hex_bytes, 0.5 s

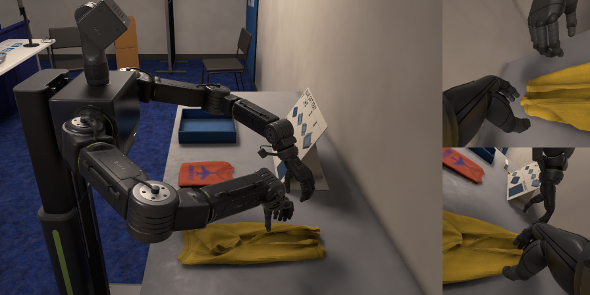R 147 676 850, 0 100 0, 51 0 86, 44, tips 13 11 104, 18 67 105, 3 67 105, -10 68 102, -23 70 92. L 233 677 987, 0 100 0, -65 0 76, 44, tips 13 -11 104, 18 -68 105, 4 -68 105, -10 -68 102, -23 -69 91. Base. Camera 808, 0 46 89, 100 -1 0

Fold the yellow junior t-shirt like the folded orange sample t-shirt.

52BA72801803800B9075D8008008008008008008008008008008008008008008007707097FA80280654E753800800800800800800800800800800800800800800800800800800
